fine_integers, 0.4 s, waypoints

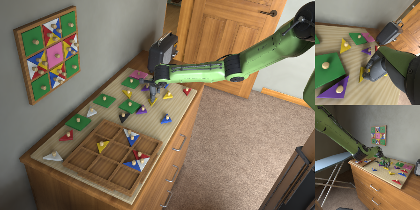R 396 -571 37, 0 0 -100, -13 -99 0, 6, tips 15 32 124, 16 61 126, 6 43 74, -10 40 66. Base. Camera 678 431 802, -24 -76 -61, -97 21 11
39583,-57073,3700,31334,-2045,-67,552,1531,3152,12424,1574,6077,12575,588,4332,7392,-1018,4004,6560,0,0,0

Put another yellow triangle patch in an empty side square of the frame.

39586,-57061,3686,31316,-2042,-69,174,1533,3301,12429,1623,5734,12456,585,4332,7293,-1018,4007,6506,9,0,-3
